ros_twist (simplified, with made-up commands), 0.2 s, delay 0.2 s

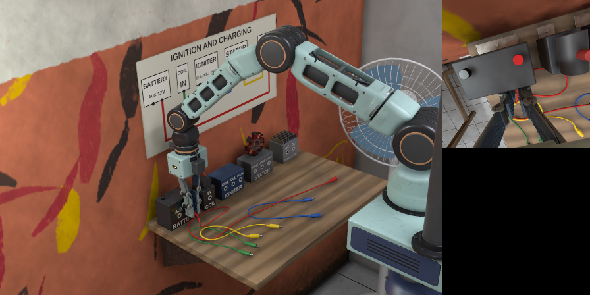R 613 143 52, -2 0 -100, 1 -100 0, 10. Base. Camera -481 1093 986, 63 -62 -46, -72 -70 -5

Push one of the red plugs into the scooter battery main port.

twist: {linear: {x: -0.011, y: 0.001, z: 0.018}, angular: {x: 0.00, y: 0.00, z: 0.00}}
gripper: {position: 0.026}
cmd_vel: {linear: {x: 0.000, y: 0.000}, angular: {z: 0.00}}
